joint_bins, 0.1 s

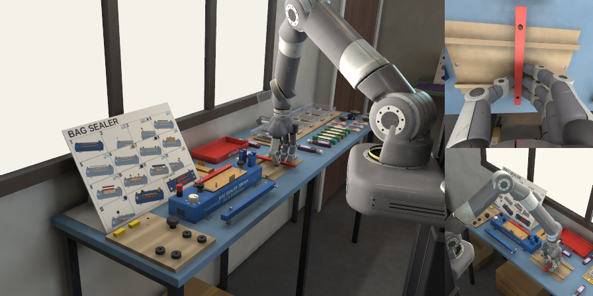R joints 30 49 -28 99 18 43 23, 404 -459 21, -2 -7 -100, -29 -95 7, 13, tips 0 -20 176, 30 16 178, 0 16 179, -30 17 178. Torso joints 771. Base. Camera 196 1032 595, 27 -90 -34, -96 -29 3

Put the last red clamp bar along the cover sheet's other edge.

128 128 128 128 128 128 128 0 128 133 126 128 125 127 128 126 127 128 125 127 128 128 128 128
